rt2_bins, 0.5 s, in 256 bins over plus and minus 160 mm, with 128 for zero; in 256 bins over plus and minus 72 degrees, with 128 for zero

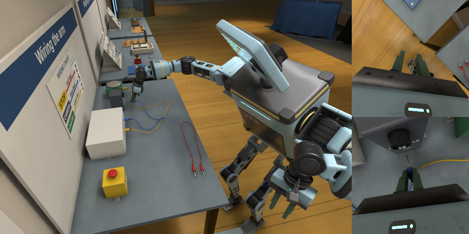R 497 -729 56, 35 -12 -93, -33 -94 0, 13. L 403 334 195, 20 5 -98, 20 -98 -1, 31. Base. Camera 842 463 818, -40 -69 -61, -86 51 -2

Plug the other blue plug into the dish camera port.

0 144 122 128 128 128 128 255 128 128 128 128 128 128 184 128 128 128
